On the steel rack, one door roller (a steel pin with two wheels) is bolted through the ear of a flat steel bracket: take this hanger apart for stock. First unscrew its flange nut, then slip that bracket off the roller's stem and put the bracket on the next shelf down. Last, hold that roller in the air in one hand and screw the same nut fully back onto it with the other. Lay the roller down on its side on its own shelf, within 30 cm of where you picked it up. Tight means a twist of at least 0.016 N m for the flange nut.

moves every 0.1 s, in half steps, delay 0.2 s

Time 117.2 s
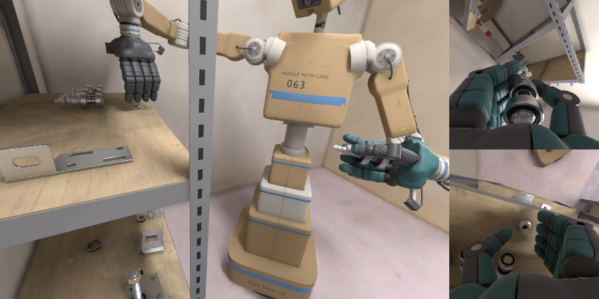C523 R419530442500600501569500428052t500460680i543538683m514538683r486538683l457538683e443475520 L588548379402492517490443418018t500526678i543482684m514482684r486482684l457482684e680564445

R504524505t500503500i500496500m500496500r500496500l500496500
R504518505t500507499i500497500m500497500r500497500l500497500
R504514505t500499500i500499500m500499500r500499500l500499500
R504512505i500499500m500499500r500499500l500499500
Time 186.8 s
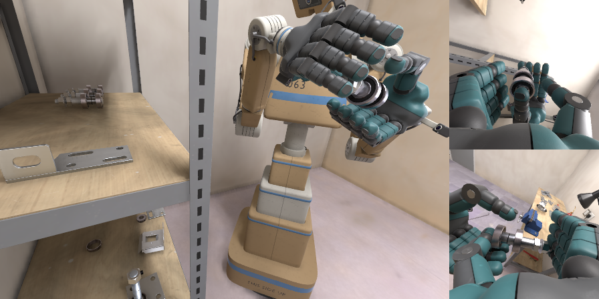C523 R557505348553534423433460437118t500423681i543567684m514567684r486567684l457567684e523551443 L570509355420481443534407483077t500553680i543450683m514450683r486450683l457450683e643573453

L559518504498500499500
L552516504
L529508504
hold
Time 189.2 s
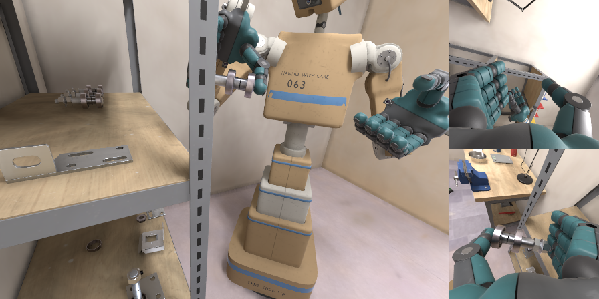C523 R495508371489559420403476496118t500423681i543567684m514566684r486566684l457567684e479539454 L586515357420482443533407484077t500553680i543450683m514450683r486450683l457450683e674569456

R414508491506532495500
R414508488506530495500
R414508485506530495500
R416506485504528495500
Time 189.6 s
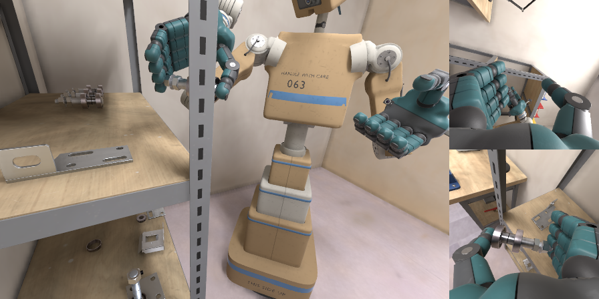C523 R475511368473564428404479518118t500423681i543567684m514566684r486566684l457567684e472535456 L586515357420482443533407484077t500553680i543450683m514450683r486450683l457450683e674569456

R418508486504528495500
R415508486504528495500
R417508488501528496500
R417510488501526496500
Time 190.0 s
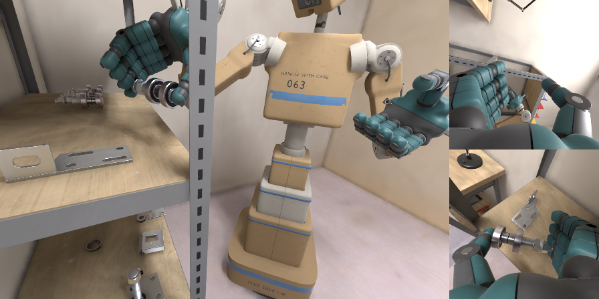C523 R456514365461568438409482537118t500423681i543567684m514566684r486566684l457567684e468531457 L586515357420482443533407484077t500553680i543450683m514450683r486450683l457450683e674569456

R417510490502526494500
R416510492501526496500
R418512493501526496500
R416514495499526494500
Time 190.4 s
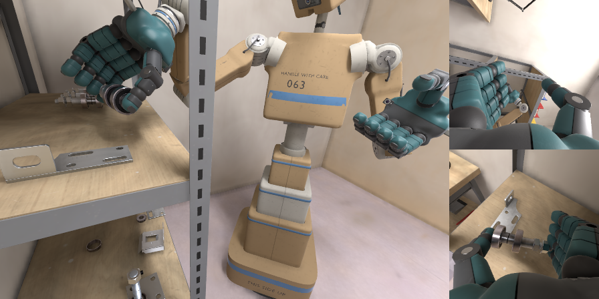C523 R436518362453571448417485554118t500423681i543567684m514566684r486566684l457567684e466526457 L586515357420482443533407484077t500553680i543450683m514450683r486450683l457450683e674569456

R417510498499526494500
R416514502499526494500
R423516502498524496500
R441522498498516499500
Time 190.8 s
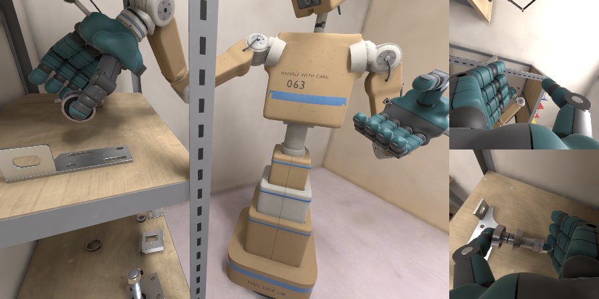C523 R417523361447574458429488570118t500423681i543567684m514566684r486566684l457567684e464522455 L586515357420482443533407484077t500553680i543450683m514450683r486450683l457450683e675569456

R463524492500508500500
R482520491
R493514492
R500514497
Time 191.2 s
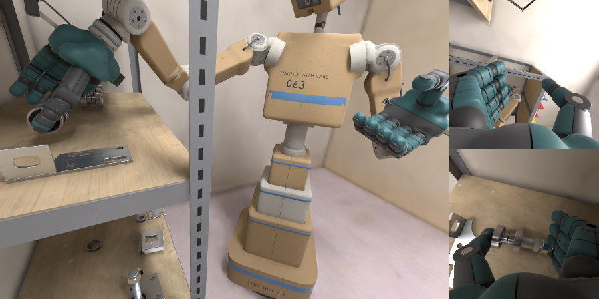C523 R404529361444575464437490577118t500423681i543567684m514566684r486566684l457567684e464519453 L586515357420482443533407484077t500553680i543450683m514450683r486450683l457450683e675569456

R503512500
R503504502
hold
hold
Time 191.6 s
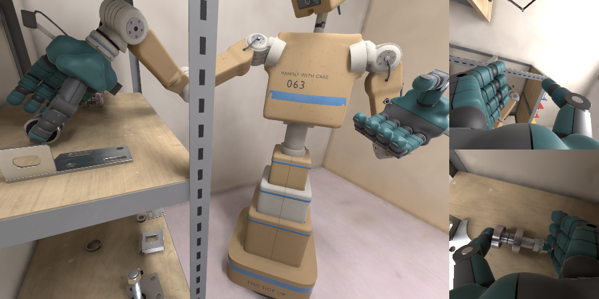C523 R403534360444574464437489577118t500423681i543567684m514566684r486566684l457567684e464520453 L586515357420482443533407484077t500553680i543450683m514450683r486450683l457450683e675569456

R504492501498500499500
hold
hold
R505498504502500501500
R505502504503500502500
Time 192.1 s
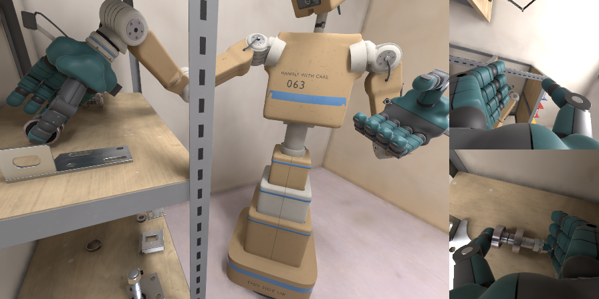C523 R403534359444574463437490577118t500423681i543567684m514566684r486566684l457567684e464520453 L586515357420482443533407484077t500553680i543450683m514450683r486450683l457450683e675569456

R506506502506500502500
R504506501506500502500
hold
hold
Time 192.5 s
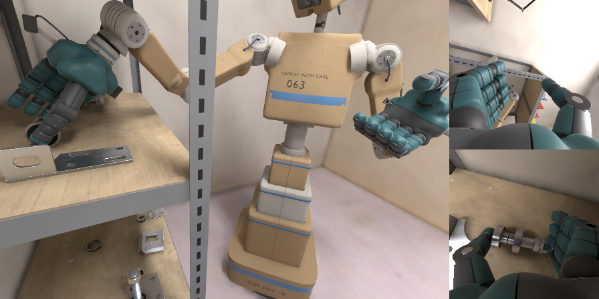C523 R403535359443574465437487576118t500423681i543567684m514567684r486567684l457567684e466521452 L586515357420482443533407484077t500553680i543450683m514450683r486450683l457450683e675569456

hold
Rt500511501i500495500m500495500r500494500l500495500
R502498504t500501500i500501500m500501500r500501500l500501500
Rt500499500
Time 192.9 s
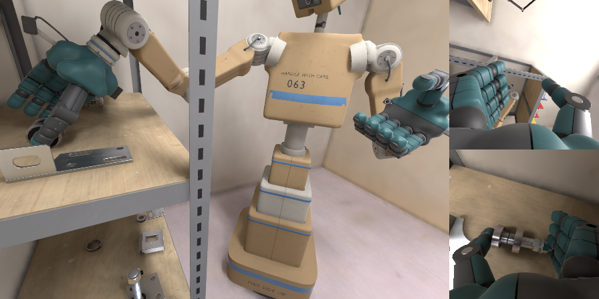C523 R403536359442574467437485576118t500423681i543567684m514567684r486567684l457567684e466521452 L586515357420482443533407484077t500553680i543450683m514450683r486450683l457450683e674569456

Rt500499500i500502500m500502500r500502500l500502500
Rt500499501i500502500m500502500r500502500l500502500
Rt500498501i500503500m500503500r500503500l500503500
Rt500493501i500511500m500512500r500512500l500513500
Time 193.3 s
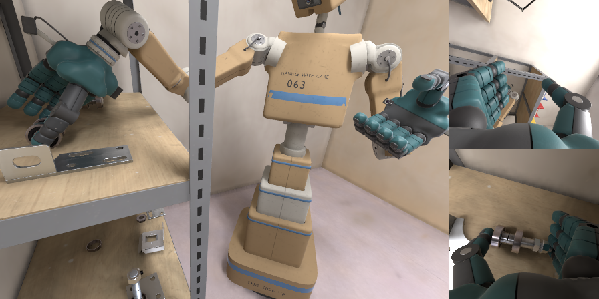C523 R403536359442575467437485576123t500420680i543569684m514569684r486569684l457569684e466521452 L586515357420482443533407484077t500553680i543450683m514450683r486450683l457450683e674569456

Rt500491500i500511500l500515500
Rt500492500i500509500l500514499
Rt500497500l500510499
Rt500501500l500503500
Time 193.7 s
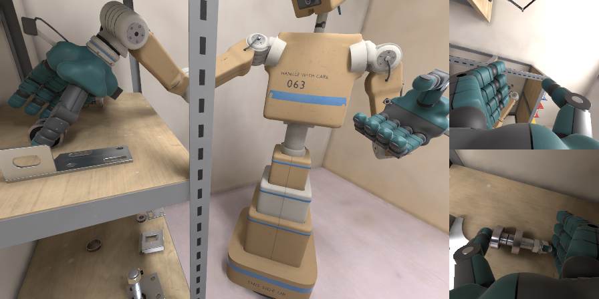C523 R403536360443575467437485576140t500413681i543579684m514579684r486579684l457579684e466521452 L586515357420482443533407484077t500553680i543450683m514450683r486450683l457450683e674569456

Rt500504500l500501500
Rt500504500l500499500
R506490505t500500499i500502500m500502500r500502500l500502500
R514482508t500498500
R519474512t500498500
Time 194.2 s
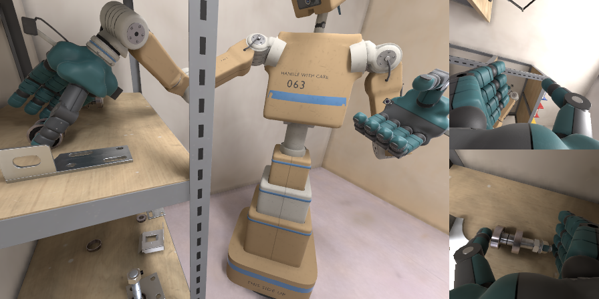C523 R403536360443575466437486576142t500414681i543582684m514582684r486582684l457582684e466521452 L586515357420482443533407484077t500553680i543450683m514450683r486450683l457450683e674569456

R522470514i500501500m500501500r500501500l500501500
R530466520
R542462527
R555464534
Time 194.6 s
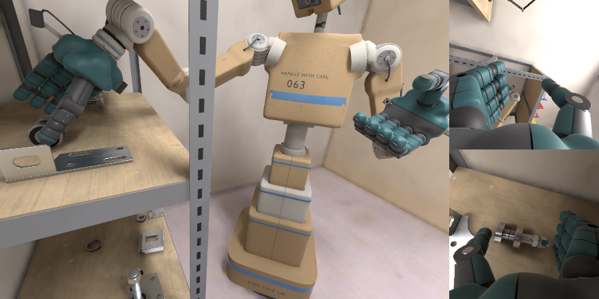C523 R407532361442574466437486576146t500413680i543584684m514584684r486584684l457584684e465521453 L586515357420482443533407484077t500553680i543450683m514450683r486450683l457450683e674569456

R561472538
R566480539
R568484539
R567486538
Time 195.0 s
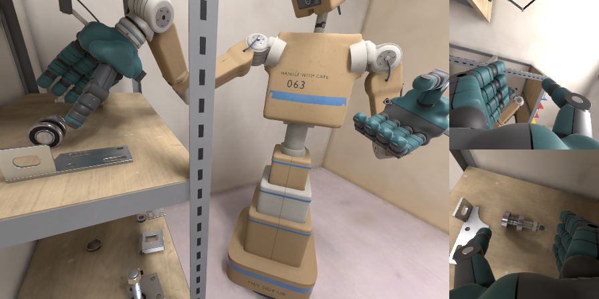C523 R417525367442574466437486576146t500412680i543584684m514584684r486584684l457584684e465524455 L586515357420482443533407484077t500553680i543450683m514450683r486450683l457450683e674569456

R559488534
R544490525
R520494513
hold
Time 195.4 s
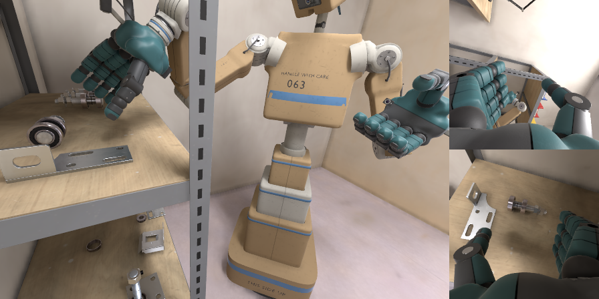C523 R431523375442574466437486576146t500412680i543584684m514584684r486584684l457584684e466528457 L586515357420482443533407484077t500553680i543450683m514450683r486450683l457450683e674569456

hold
hold
hold
hold
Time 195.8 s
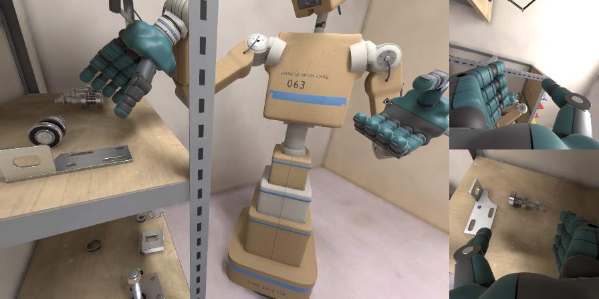C523 R433523376442575466437486576146t500412680i543584684m514584684r486584684l457584684e467529457 L586515357420482443533407484077t500553680i543450683m514450683r486450683l457450683e674569456

R503494502
R503494502
hold
hold
hold
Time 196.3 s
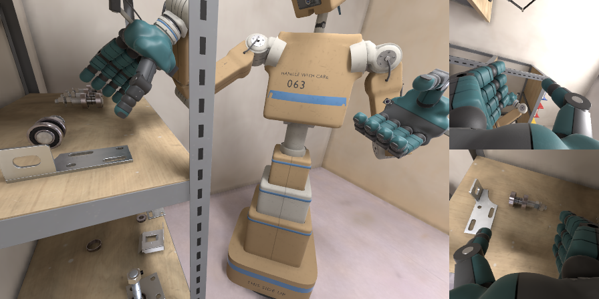C523 R433522376442575467437486576146t500412680i543584684m514584684r486584684l457584684e467529457 L586515357420482443533407484077t500553680i543450683m514450683r486450683l457450683e674569456

R503496502
hold
hold
hold
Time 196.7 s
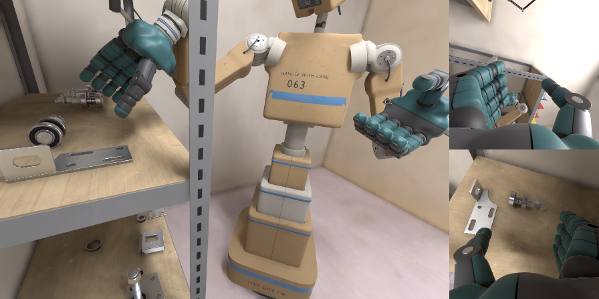C523 R433522376442575466437486576146t500412680i543584684m514584684r486584684l457584684e467529457 L586515357420482443533407484077t500553680i543450683m514450683r486450683l457450683e674569456

hold
hold
hold
hold
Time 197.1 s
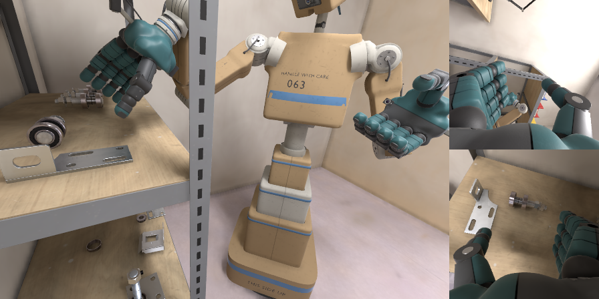C523 R433522376442575466437486576146t500412680i543584684m514584684r486584684l457584684e467529457 L586515357420482443533407484077t500553680i543450683m514450683r486450683l457450683e674569456

done
